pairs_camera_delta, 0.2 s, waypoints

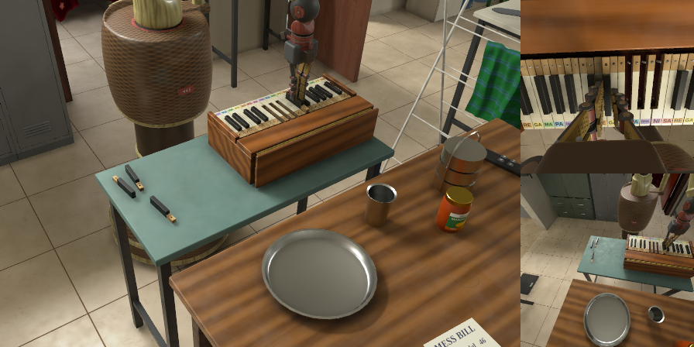R 114 -251 1607, -4 77 63, -81 35 -47, 11. Base. Camera 975, 4 -77 -64

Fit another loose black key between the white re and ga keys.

position x=-1 y=+4 z=+4 grip=-11 | base forward=+0 left=+0 turn_left=+0.0
